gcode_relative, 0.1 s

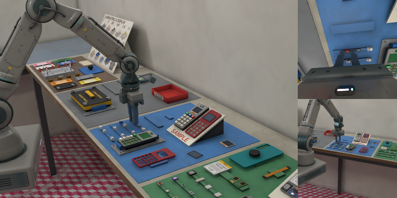R 538 70 26, 0 0 -100, 30 -96 0, 21. Base. Camera 404 -1283 631, 13 92 -36, 98 -17 -7

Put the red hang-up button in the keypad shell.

G91 G1 X-0.1 Y-0.5 Z-0.9
